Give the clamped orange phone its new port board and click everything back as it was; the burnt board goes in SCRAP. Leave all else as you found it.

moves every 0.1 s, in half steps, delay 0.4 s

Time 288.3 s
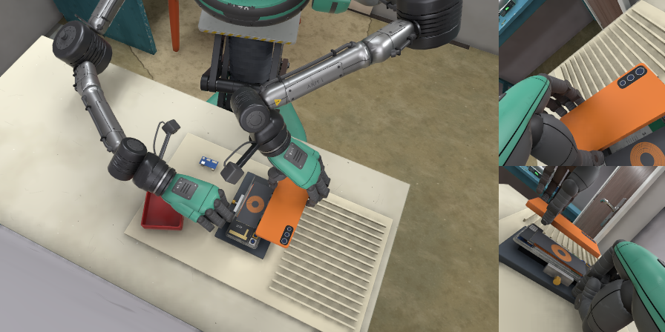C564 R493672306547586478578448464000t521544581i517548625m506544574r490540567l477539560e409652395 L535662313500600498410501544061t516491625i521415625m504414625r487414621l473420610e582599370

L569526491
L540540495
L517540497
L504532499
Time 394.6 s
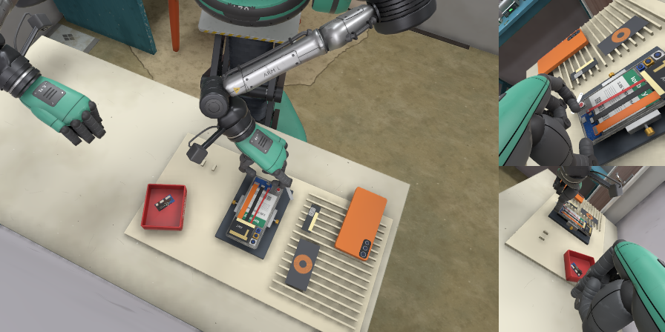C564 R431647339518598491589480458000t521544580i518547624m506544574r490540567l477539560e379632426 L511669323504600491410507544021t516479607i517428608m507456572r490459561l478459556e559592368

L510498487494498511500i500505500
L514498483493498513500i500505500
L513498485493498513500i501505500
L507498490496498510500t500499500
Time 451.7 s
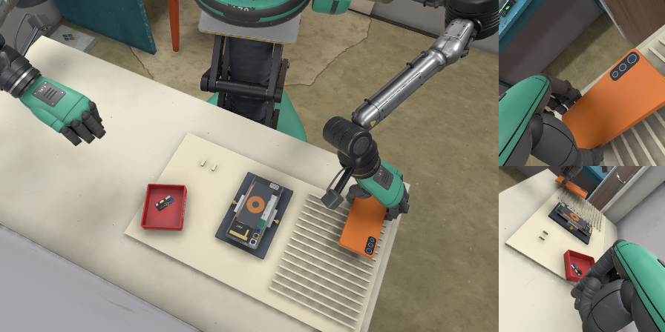C564 R431647339518598491589480458000t521544580i518547624m506544574r490540567l477539560e379632426 L565671310502600505410500544061t517488625i521412626m504411625r488411622l473414609e599603378

hold
Lt499463491
hold
L499494501
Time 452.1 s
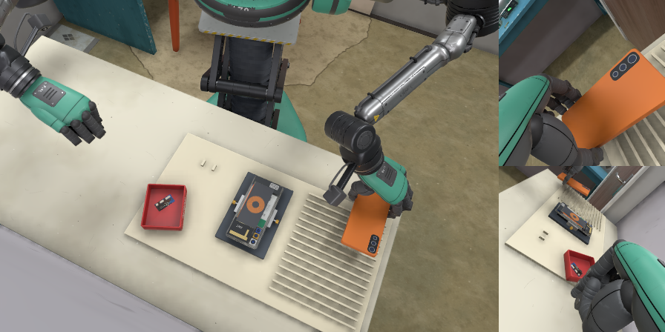C564 R431647339518598491589480458000t521544580i518547624m506544574r490540567l477539560e379632426 L565667310502600505410500544061t517488625i521412626m504411625r487410622l473414609e600602379

L490480501
L472470502501500499500
L439478506506500500500e454480475
L405490511510498499500e427478462
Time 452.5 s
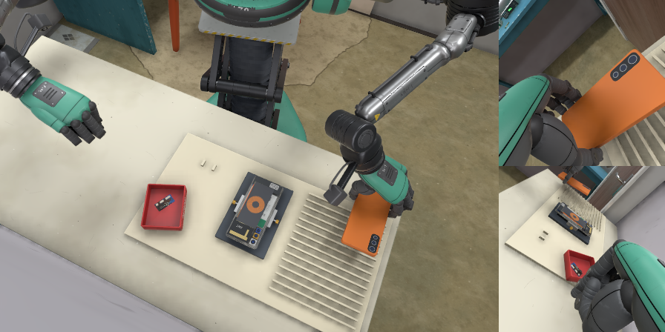C564 R431647339518598491589480458000t521544580i518547624m506544574r490540567l477539560e379632426 L565666310502600505410500544061t516488625i521412626m504411625r487410622l473414609e600602379

L377496511513498499500e403486452
L363500514514500497500e389494452
L357502514514500497500e382502459
L361500515513500499500e380506469
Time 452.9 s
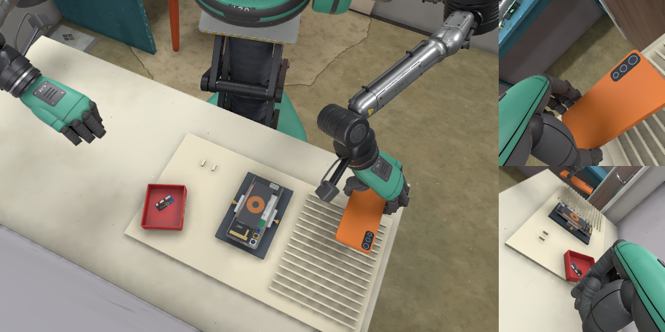C564 R431647339518598491589480458000t521544580i518547624m506544574r490540567l477539560e379632426 L556662311502600508410499543061t515488625i521412626m504411625r487410622l473414609e591599375

L377502514513498499500
L402506511510500499500
L438518508506500500500
L470522504
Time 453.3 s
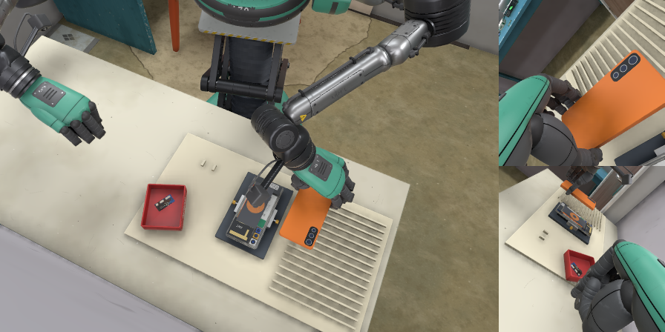C564 R431647339518598491589480458000t521544580i518547624m506544574r490540567l477539560e379632426 L528662314504598518409497542061t515488625i521412626m504411625r487410622l473414609e567599365

L490514501
hold
hold
L500500497501498499500
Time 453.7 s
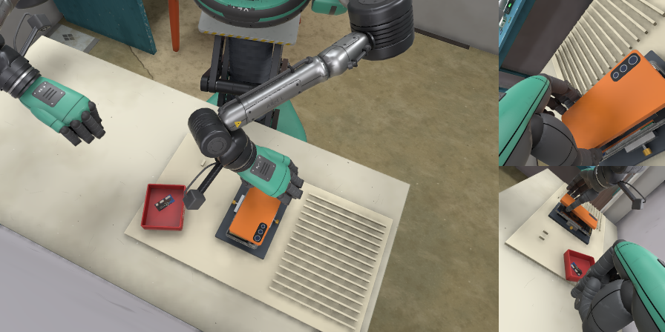C564 R431647339518598491589480458000t521544580i518547624m506544574r490540567l477539560e379632426 L510665316505597524409495542061t515488625i521412626m504411625r487410622l473414609e553603363

L500500494501498496500
L500502497504498496500
L501500499506498494500
L500500500507500496500
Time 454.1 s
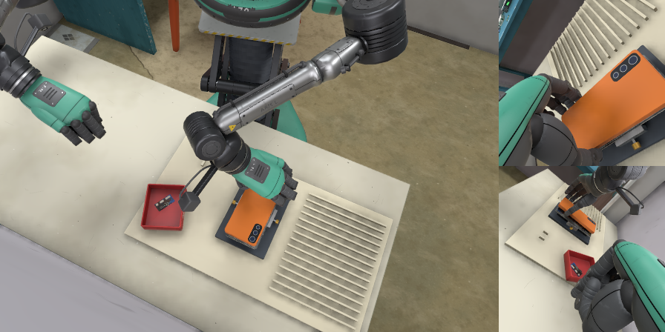C564 R431647339518598491589480458000t521544580i518547624m506544574r490540567l477539560e379632426 L510666316505597524409495541061t515488625i521412626m504411625r487410622l473414609e553603363

L499502499507500496500
L499502499506500497500
L499502499504500499500
L500500500
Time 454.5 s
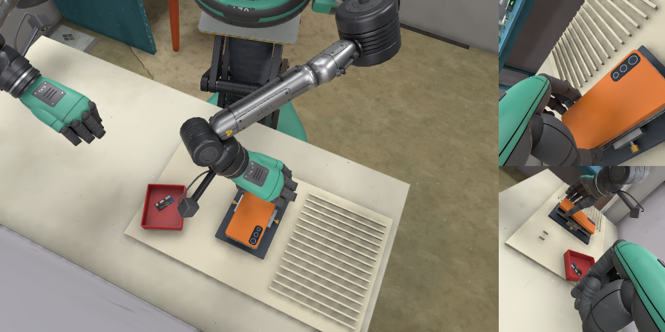C564 R431647339518598491589480458000t521544580i518547624m506544574r490540567l477539560e379632426 L510666315508596528408496540061t515488625i521412626m504411625r487410622l473414609e549605363

hold
hold
Lr501504500
Lt499471494i500514499m501511499r501503500
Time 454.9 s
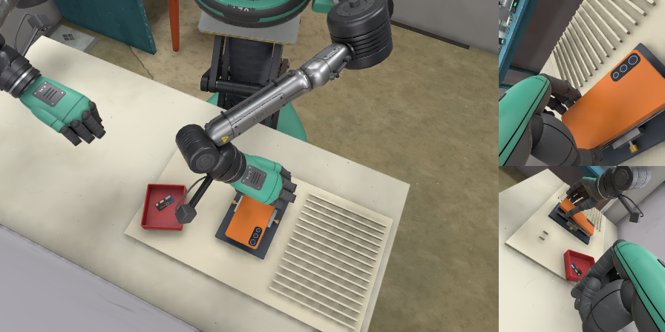C564 R431647339518598491589480458000t521544580i518547624m506544574r490540567l477539560e379632426 L509666315509595531408496540061t515488625i521412626m504411625r487410622l473414609e547606362

Lt500490499i500505500m500504500r500501500
Lt500501500i500499500m500499500r499500500
Lt500501500i500499500r500499500l500498500
Lt500501500i500498500m500498500r500498500l500499500
Lt500501500i500498500m500497500r500497500l500498500
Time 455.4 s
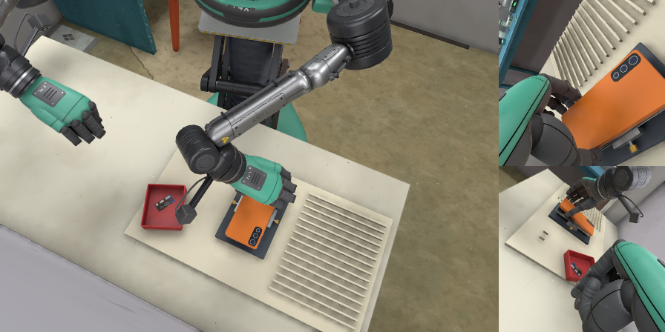C564 R431647339518598491589480458000t521544580i518547624m506544574r490540567l477539560e379632426 L510666315509595531408496540062t515489625i521412626m504411625r488410622l473414609e548606362

Li500497500m500503501r500503500l500498500
Lt500499500i500499500m500502501
Lt500491500i500504500m500504500r500504500
Lt501481498i500509500m500505499r500503500l500501500
